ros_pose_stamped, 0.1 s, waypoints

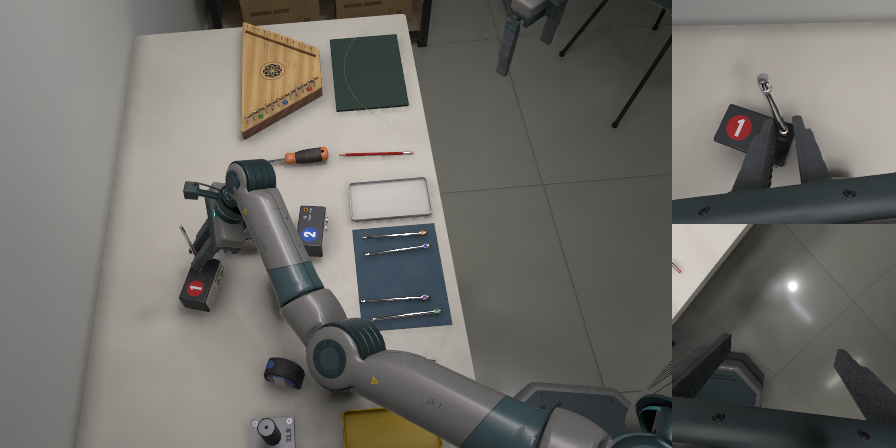R 721 -334 212, 0 0 -100, 0 -100 0, 128. L 858 445 71, 25 51 -83, 90 -44 0, 22. Camera 228 550 1126, 41 -30 -86, -64 -77 -4
right_pose: {position: {x: 0.7213, y: -0.3342, z: 0.2120}, orientation: {x: 1.000, y: 0.000, z: -0.001, w: 0.001}}
right_gripper: {position: 0.1280}
left_pose: {position: {x: 0.8584, y: 0.4448, z: 0.0707}, orientation: {x: -0.810, y: -0.508, z: -0.251, w: 0.155}}
left_gripper: {position: 0.0222}

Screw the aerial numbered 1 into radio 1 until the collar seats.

right_pose: {position: {x: 0.7207, y: -0.3344, z: 0.2125}, orientation: {x: 1.000, y: 0.000, z: -0.001, w: 0.000}}
left_pose: {position: {x: 0.8578, y: 0.4422, z: 0.0724}, orientation: {x: -0.758, y: -0.579, z: -0.239, w: 0.183}}
